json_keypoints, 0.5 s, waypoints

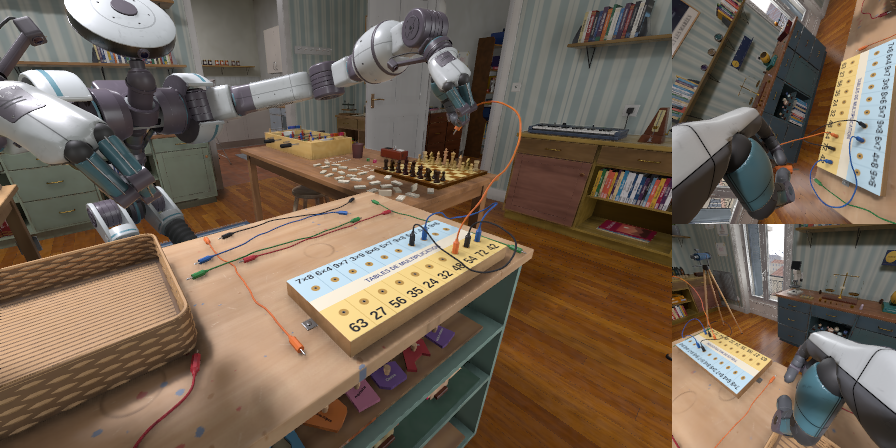R 762 -308 242, 0 48 -88, 100 -1 0, 11, tips 24 36 133, 26 81 135, 8 54 93. L 1009 293 288, 36 21 -91, -58 81 -4, 0, tips 24 -42 134, 27 -68 136, 9 -56 78. Camera 1193 -467 372, -53 74 -41, 82 58 -2
{"right": {"points": [762.0, -365.7, 347.1, 746.7, -307.7, 242.1, 777.8, -307.9, 242.0], "thumb": [24.3, 36.1, 133.2], "index": [26.2, 80.7, 134.9], "middle": [8.4, 54.4, 93.1]}, "left": {"points": [965.8, 267.7, 397.0, 1003.3, 301.0, 287.5, 1014.9, 284.8, 288.4], "thumb": [24.4, -41.5, 133.9], "index": [27.3, -67.6, 136.1], "middle": [9.0, -56.1, 78.4]}}

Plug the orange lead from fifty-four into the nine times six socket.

{"right": {"points": [762.2, -364.9, 347.4, 747.1, -306.9, 242.4, 777.9, -307.0, 242.4], "thumb": [23.8, 36.4, 132.9], "index": [26.4, 80.3, 134.6], "middle": [8.4, 54.4, 93.2]}, "left": {"points": [950.5, 230.7, 235.3, 1018.7, 286.8, 153.4, 1030.6, 270.8, 154.9], "thumb": [25.5, -52.5, 128.9], "index": [29.3, -57.6, 130.1], "middle": [9.0, -55.3, 78.9]}}
